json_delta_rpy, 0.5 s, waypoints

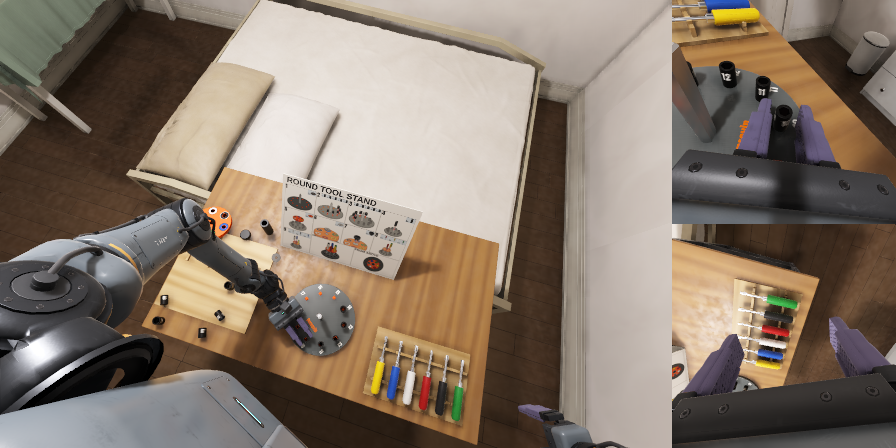R 300 -400 318, 0 0 -100, -71 -71 0, 94. L 142 113 44, -22 -88 -41, -97 24 0, 29. Base. Camera 204 34 1011, 29 22 -93, 61 -79 0

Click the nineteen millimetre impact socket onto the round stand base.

{"right": {"position": {"x": 0.1, "y": -0.1, "z": 0.0}}, "left": {"position": {"x": -6.5, "y": 53.7, "z": 36.7}, "rotation": {"roll": 9.0, "pitch": -1.9, "yaw": 16.5}, "grip": 0.39}, "base": {"forward": 0.5, "left": 0.6, "turn_left": 0.0}}
